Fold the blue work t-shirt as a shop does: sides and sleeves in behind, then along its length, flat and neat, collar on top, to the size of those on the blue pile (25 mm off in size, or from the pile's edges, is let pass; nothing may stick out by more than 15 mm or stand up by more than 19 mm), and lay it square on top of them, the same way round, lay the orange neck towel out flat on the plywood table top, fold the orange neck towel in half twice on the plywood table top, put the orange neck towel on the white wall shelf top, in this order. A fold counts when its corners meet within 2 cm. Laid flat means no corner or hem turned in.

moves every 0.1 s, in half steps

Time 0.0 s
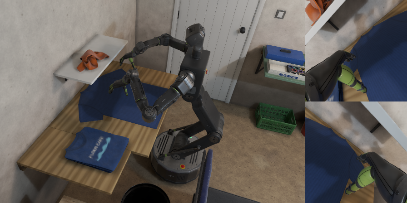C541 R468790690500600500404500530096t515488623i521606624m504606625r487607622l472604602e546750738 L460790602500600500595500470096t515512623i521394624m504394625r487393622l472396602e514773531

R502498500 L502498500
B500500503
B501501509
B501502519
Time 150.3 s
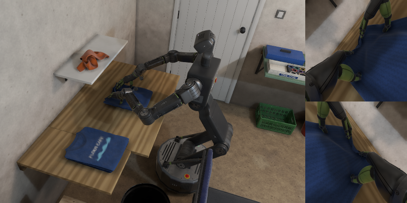C541 R468829663490599498403489476086t515529624i524628613m504633618r485629612l466616594e563771708 L456829620493599508567511426082t515469624i523376615m504367617r485371612l467387596e511778531

R502488500 L502488500
R502476500e494482503 L502476500
R502462500 L502462500
R502452500500502498500 L504456500
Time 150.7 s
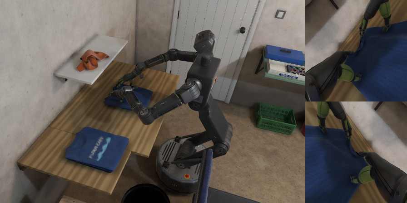C541 R468824663490599498403489477087t515529624i524628612m504633618r485629612l466616594e563768709 L456824620493599508567511426082t515469624i523376615m504367617r485371612l467387596e511776531

R508452501500506496500 L508454499498496498500
R508468501 L506470499496494498500
hold
hold
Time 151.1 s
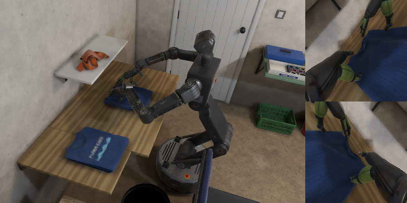C541 R469819663491600498403491479087t515529624i524628612m504633618r485629612l466616594e562765710 L457819620494600507569509428082t515469624i523376615m504367617r485371612l467387596e510774530

R518482502500506498500t500482500i498478511m500470507r502471510l505488509 L515482494498496498500t500520501i498518509m500530508r502529510l504510507
R536468502501512494500t500486500i497467513m500461507r502466510l506480513 L528466485494492495500t500515501i498530511m500538508r502534510l505518511
R550464503501512492500 L537462478494490495500t500513500m500532505
R554470502501510492500t500496500i499486502r501485501 L541468478494490495500t500505499r501514501l502510505
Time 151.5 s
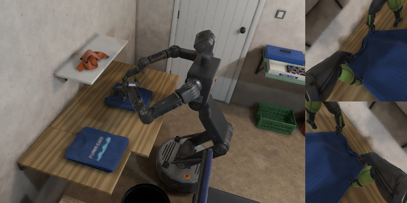C541 R477813664495600499401495486065t515515624i521596626m504596625r487596622l472597606e565763713 L462813616496600503573505432065t515484625i521405626m504404625r487404622l472404607e510772528

R546478503501510494500t500499500i500489500m500488500r500488500l501490504 L534476482494492495500i500510500m500512500r500512500l501511503
R534486502501508494500t500501500i500488500m500488500r500488500l500489503 L526484487496494496500t500501500i500510500m500512500r500511500l500512502
R520492502t500505500i500488500m500488500r500488500l500489502 L515492492t500498500i500510499m500512500r500511500l500512501
Rt500508500i500489500m500488500r500488500l500488500 Lt500495500i500510499m500512500r500512500l500512500
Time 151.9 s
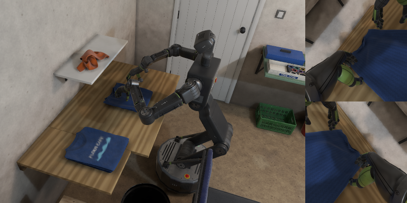C541 R483811664498600500400498491050t515517625i521582625m504582625r487581622l473584610e568761716 L467811613498600501576502435053t515485624i521416625m504417625r487418622l473419609e511771525

Rt500508500i500488500m500488500r500488500l500490500 Lt500493500i500511500m500512500r500512500l500512500
Rt500508500i500488500m500488500r500488500l500489500 Lt500491500i500512500m500512500r500512500l500512500
Rt500508500i500488500m500488500r500490500l500489500 Lt500491500i500512500m500512500r500511500l500505500
Rt500505499i500497500m500499500r500496500l500494500 Lt500492500i500511500m500505500r500506500l500504500
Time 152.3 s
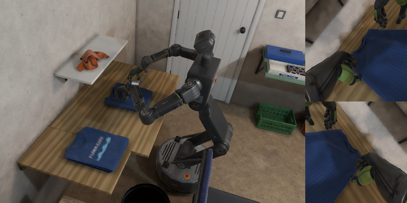C541 R483811664499600500400499491026t515527625i521568626m504567625r487567622l472570609e568761717 L467811613499600501576502435028t515475624i521431625m504432625r487433622l473431609e511771525

Rt502520494i500489497m500495498r500497500l500495500 Lt500497500i500505500m500505500r500504500
Rt500507498i500495499m500498499 Li500501500m500501500l500502500
Rt501517494i500488497m500493498 Lt500492498i500504499m500504499
Rt499495502i500502501m500501501 Lt500499500i500501500m500501500
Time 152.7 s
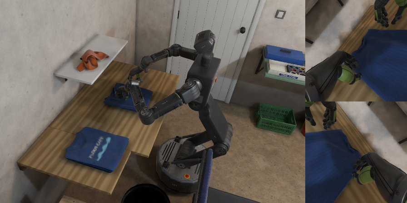C541 R483811664499600500400499490004t516542620i521558623m504563624r487565622l472567610e568761717 L467811613499600501576502434018t515469624i521436625m504436625r487435622l473433609e511771525

Rt499490503m500500501 Lt500492498i500504499m500503499 B503500500
Ri500506502 Lt500503500i500499500m500499500 B513500500
Rm500499501 Lt500502500 B525500500
Lt500504501m500499501 B534500500
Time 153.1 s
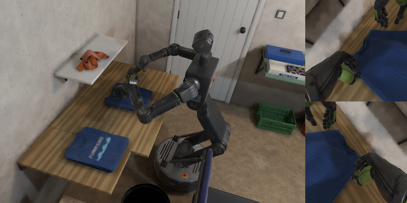C541 R477810666498600500400498490020t515530624i521564625m504564625r487565622l472567610e563761718 L461810616498600501576502435019t515470624i521436625m504435625r487435622l473433609e506771527

L493502505 B535500500
B528500500
B514500500
hold
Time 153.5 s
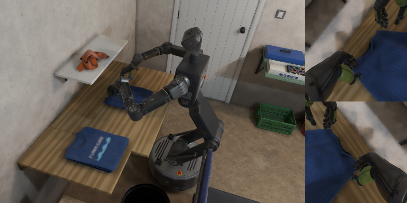C541 R466812671499600500400499491020t515529624i521564625m504564626r487565622l472567610e552761723 L450811621499600501575501434020t515471624i521436625m504436626r487435622l473433609e495771531

hold
hold
hold
hold
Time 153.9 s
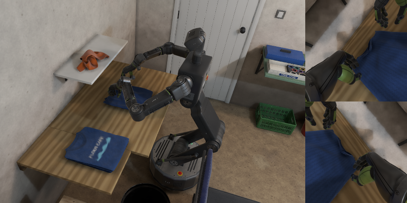C541 R468810670499600500400499490020t515529624i521564625m504564626r487565622l472567610e552761723 L452810620499600501576502434020t515471624i521436625m504436626r487435622l473433609e496771531

hold
hold
hold
hold
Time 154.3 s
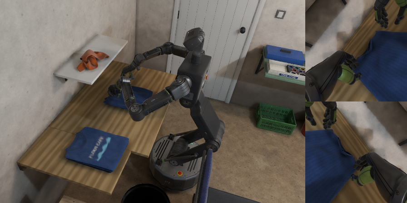C541 R468811670499600500400499490020t515529624i521564625m504564626r487565622l472567610e552761723 L452810620499600501575502434020t515471624i521436625m504436626r487435622l473433609e495771531

hold
Rt509504500i500509501m500503501
Rt535519494i502530500m500517504r499510502l499503500
Rt549538480i504561486m500550502r498533502l495515499
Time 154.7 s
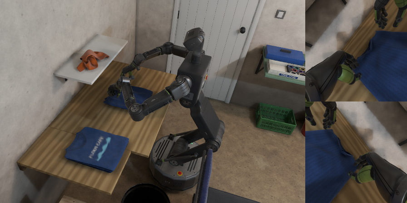C541 R468811670499600500400499490025t537539623i522584627m504575629r487571623l472568610e552761723 L451811620499600501576502434020t515471624i521436625m504436626r487435622l473433609e495771531

Rt541552464i505561478m500575484r496560490l491534493
Rt508557456i504547472m501566474r496566475l489543484
Rt494540467i502522483l491537480
Rt496517484i500506494m501510492r500512492l498517489
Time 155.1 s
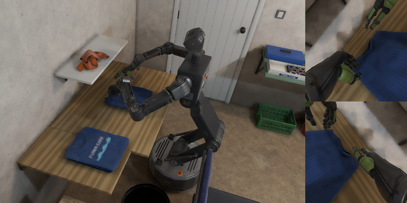C541 R468811670499600500400499490031t562600577i527642599m504649606r482641602l460615593e552761723 L452811620499600501576502434020t515471624i521436625m504436626r487435622l473433609e495771531

Rt498503498i497492508m500496504r501500500l500507493
Rt498488509i492469523m499468518r501481513l501497502
Rt489476513i491438527m499419509r503437514l503473512
Rt477463509i494421516m501405470r506408483l512434503
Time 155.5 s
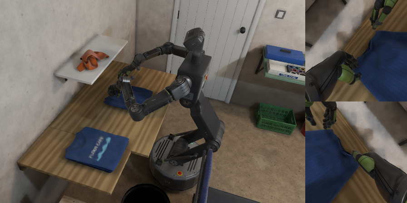C541 R468811670499600500400499490000t554585588i517597627m503589625r485596621l463601600e552761723 L452811620499600501576502434020t515471624i521436625m504436626r487435622l473433609e495771531

Rt467456497i498438504m503432451r506424451l515428472
Rt472466493i501466496m502475458r504465450l510452459
Rt483479493i501489498m501496484l506486467
Rt494493497i500497499m500499495r500500492l503499487
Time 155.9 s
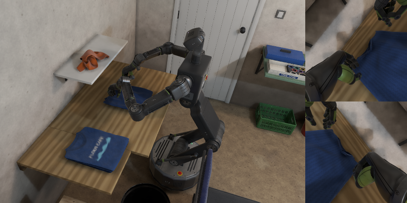C541 R468811670499600500400499490000t523545581i517550625m506543575r490540568l477539563e552761723 L452811620499600501576502434020t515471624i521436625m504436626r487435622l473433609e495771531

Rt498498499i500497499m500500499 Lt500504500i500496500m500496499r500496500l500496500
R498500496t499499499r500500499l501500498 L510498503500504500500t500516500i500484500m500484499r500485500l500484500
R493502493500498502500 L520500504500510500500t500527500i500473500m500477500r500476500l499478500
R485504488500496504500t499500499 L530502505500518500500t500533500i500465500m500471502r500466500l500474496
